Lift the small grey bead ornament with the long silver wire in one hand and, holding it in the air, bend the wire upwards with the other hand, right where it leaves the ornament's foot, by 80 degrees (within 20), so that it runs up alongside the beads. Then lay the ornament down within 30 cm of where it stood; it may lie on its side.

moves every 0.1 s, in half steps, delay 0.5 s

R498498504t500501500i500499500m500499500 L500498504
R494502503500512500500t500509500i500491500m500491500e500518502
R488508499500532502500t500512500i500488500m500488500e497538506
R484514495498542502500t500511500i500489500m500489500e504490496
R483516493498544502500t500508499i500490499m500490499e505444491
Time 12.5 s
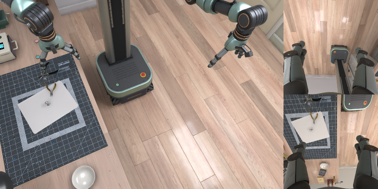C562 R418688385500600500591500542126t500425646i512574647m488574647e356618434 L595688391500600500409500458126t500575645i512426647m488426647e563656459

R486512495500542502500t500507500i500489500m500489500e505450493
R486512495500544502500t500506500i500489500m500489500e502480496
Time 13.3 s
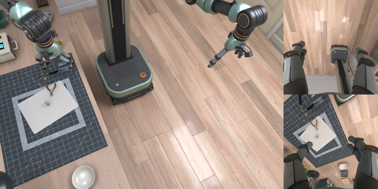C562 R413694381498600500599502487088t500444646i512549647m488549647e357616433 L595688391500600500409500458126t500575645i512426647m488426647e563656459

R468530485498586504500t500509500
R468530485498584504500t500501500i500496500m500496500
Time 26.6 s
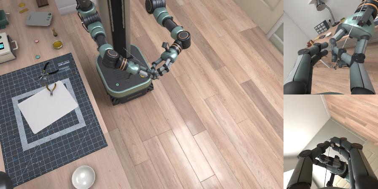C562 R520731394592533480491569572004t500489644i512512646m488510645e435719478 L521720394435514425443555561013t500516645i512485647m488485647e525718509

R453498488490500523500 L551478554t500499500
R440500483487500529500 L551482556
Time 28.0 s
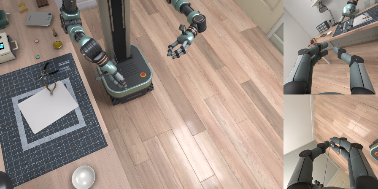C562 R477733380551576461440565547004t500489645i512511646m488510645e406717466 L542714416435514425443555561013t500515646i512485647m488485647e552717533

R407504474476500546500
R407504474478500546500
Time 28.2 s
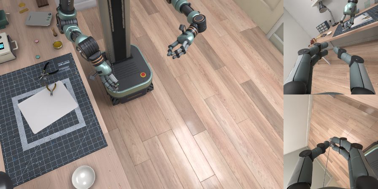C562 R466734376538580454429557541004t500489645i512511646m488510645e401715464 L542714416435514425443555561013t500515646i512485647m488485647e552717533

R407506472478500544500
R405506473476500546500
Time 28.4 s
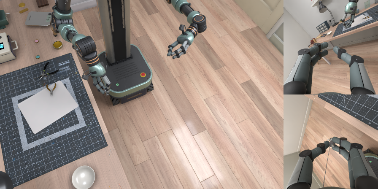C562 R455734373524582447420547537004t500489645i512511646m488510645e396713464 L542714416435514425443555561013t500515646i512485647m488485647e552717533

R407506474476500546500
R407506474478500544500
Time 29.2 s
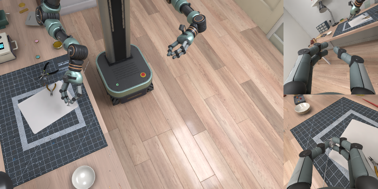C562 R413737360475558422404495528004t500489645i512511646m488510645e379705469 L542714416435514425443555561013t500515646i512485647m488485647e552717533

R475546494493500513500
R490542499
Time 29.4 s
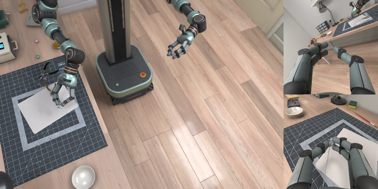C562 R404737357466547418406483529004t500489645i512511646m488510645e377704470 L542714416435514425443555561013t500515646i512485647m488485647e552717533

R498536500
R500528502
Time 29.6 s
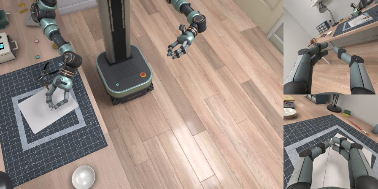C562 R397740355462538416408474530004t500489645i512511646m488510645e378704471 L542714416435515425443555561013t500515646i512485647m488485647e552717533

R500518502
R500508502
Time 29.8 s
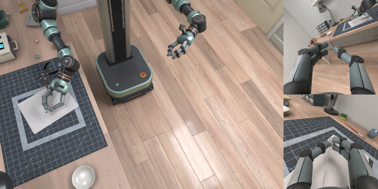C562 R392745354459533415410468531004t500489644i512511646m488510645e381706471 L542714416435515425443555561013t500515646i512485647m488485647e552717533

hold
hold
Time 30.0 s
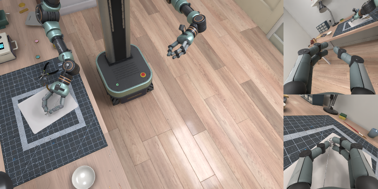C562 R392749353459531414411467531004t500489644i512511646m488510645e383708472 L542714416435515425443555561013t500515646i512485647m488485647e552717533

hold
Rt500490499i500507499m500507499
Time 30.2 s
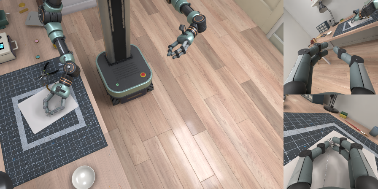C562 R392752353459531414411467531004t500489644i512511646m488510645e385709472 L542714416435515425443555561013t500515646i512485647m488485647e552717533

Rt500493497i500506499m500506499
Rt500493498i500506499m500506499
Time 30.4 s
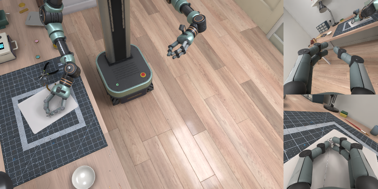C562 R392753353459531414411468531004t500489644i512511646m488510645e385709472 L542714416435514425443555561013t500515646i512485647m488485647e552717533

Rt500489500i500507499m500508500
Rt500492502i500507499m500509500
Rt500495502i500509500m500508501
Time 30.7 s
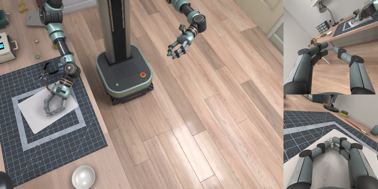C562 R392753353459531414411468531006t500488644i512512645m488511645e385709472 L542714416435514425443555561013t500515646i512485647m488485647e552717533

hold
hold
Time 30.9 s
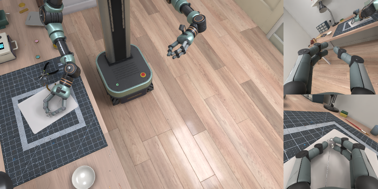C562 R392753353459531414411468531016t500483642i512516644m488515644e385709472 L542714416435514425443555561013t500515646i512485647m488485647e552717533

hold
R498500502495504492500t500501500i500498502m500488500
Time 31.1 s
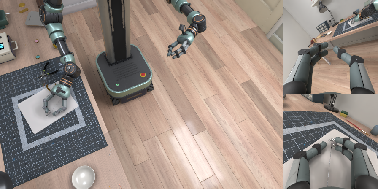C562 R392753353459532414411468531026t500477643i512520644m488520644e385709472 L542714416435514425443555561013t500515646i512485647m488485647e552717533

R498502502491506485500i500494503
R500502502493504489500i500493503
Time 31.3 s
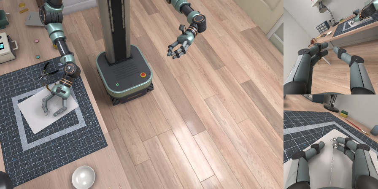C562 R392753353459532414411468531032t500475644i512525644m488524645e385709472 L542714416435514425443555561013t500515646i512485647m488485647e552717533

Rt500499501i500498501
Ri500502500
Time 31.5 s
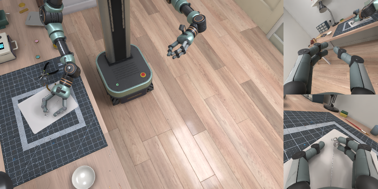C562 R392753353459532414411468531033t500475644i512526644m488524645e385709472 L542714416435514425443555561013t500515646i512485647m488485647e552717533

hold
R500496502t500497501i500504500m500514502
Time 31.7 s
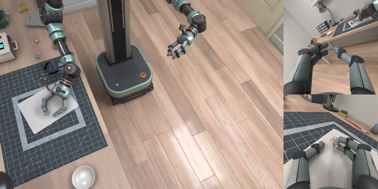C562 R392754353459531414410474534028t500476644i512525646m488517645e385709472 L542714416435514425443555561013t500515646i512485647m488485647e552717533

R500484502t500495501i500506500m500517502
R500468504
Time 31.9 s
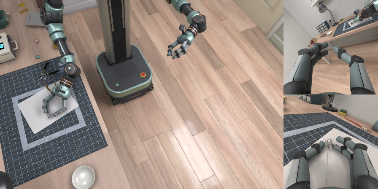C562 R392754353459531414409475535024t500476645i512521647m488513645e385709472 L542714416435514425443555561013t500515646i512485647m488485647e552717533

R503452508t500497500
R505442514
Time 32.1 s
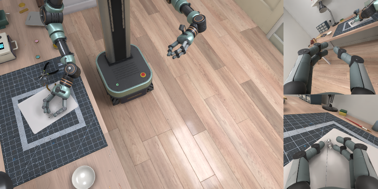C562 R392754353459531414409475535026t500475645i512523647m488512645e385709472 L542714416435514425443555561013t500515646i512485647m488485647e552717533

R510440521m500501500
R512444525
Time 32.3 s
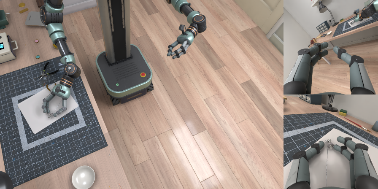C562 R392753353459531414410475535033t500473646i512526647m488522646e385709472 L542714416435514425443555561013t500515646i512485647m488485647e552717533

R510452523
R508464519
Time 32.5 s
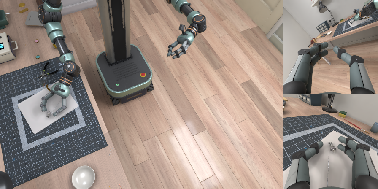C562 R392746354459531414409475535041t500470646i512529647m488529647e382707472 L542714416435514425443555561013t500515646i512485647m488485647e552717533

R505478512 L500498502
hold
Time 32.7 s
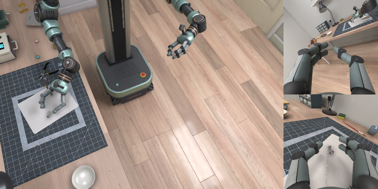C562 R393742356459531414409475534042t500470646i512529647m488529647e378704473 L542714416435514425443555561013t500515646i512485647m488485647e552717533

hold
hold
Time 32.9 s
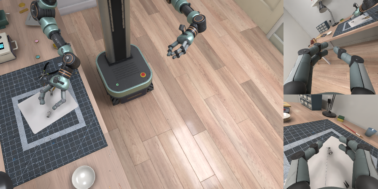C562 R394736359459531414409475534042t500470646i512529647m488529647e375702473 L542714416435514425443555561013t500515646i512485647m488485647e552717533

hold
hold
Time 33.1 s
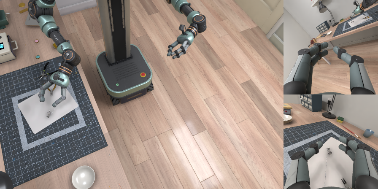C562 R395734360459531414409475535042t500470646i512529647m488529647e374701474 L542714416435514425443555561013t500515646i512485647m488485647e552717533

hold
hold
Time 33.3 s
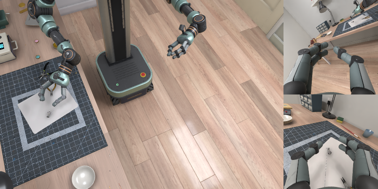C562 R395734360459531414409475535042t500470646i512529647m488529647e374701474 L542714416435514425443555561013t500515646i512485647m488485647e552717533

hold
hold
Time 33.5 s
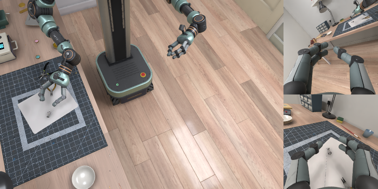C562 R395734360459531414410475535042t500470646i512529647m488529647e374701474 L542714416435514425443555561013t500515646i512485647m488485647e552717533

hold
hold
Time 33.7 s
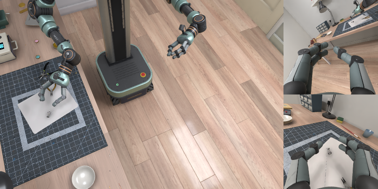C562 R395734360459531414410475535042t500470646i512529647m488529647e374701474 L542714416435514425443555561013t500515646i512485647m488485647e552717533

hold
hold
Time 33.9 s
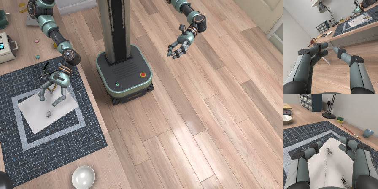C562 R395734360459531414410475535042t500470646i512529647m488529647e374701474 L542714416435515425443555561013t500515646i512485647m488485647e552717533

done
